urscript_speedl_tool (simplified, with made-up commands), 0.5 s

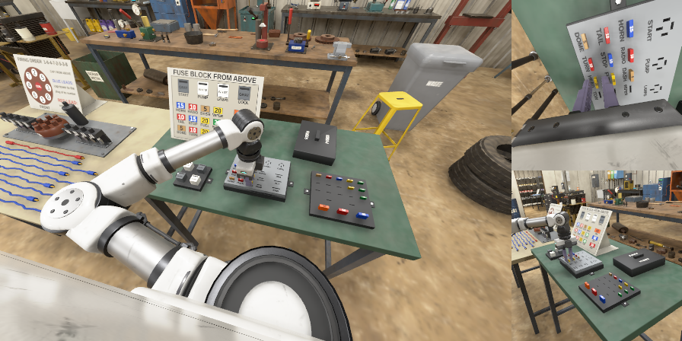R -20 479 357, 0 100 0, 24 0 97, 20. Base. Camera 541, 0 77 64, 100 0 0

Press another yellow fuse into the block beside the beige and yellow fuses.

speedl(in_tool([-0.167, 0.036, -0.038, 0.00, 0.00, 0.00]), a=5)
rq_move(209)
set_base([0.000, 0.000, 0.000])
